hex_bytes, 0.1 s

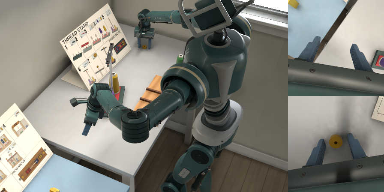R 14 1390 1882, 1 100 0, -98 1 19, 49. L -225 1201 1083, -34 94 2, 4 0 100, 67. Base. Camera 1404, 1 69 72, 100 -1 0

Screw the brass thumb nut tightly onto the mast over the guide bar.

804803801800800800EB280080080080080080063D800800800
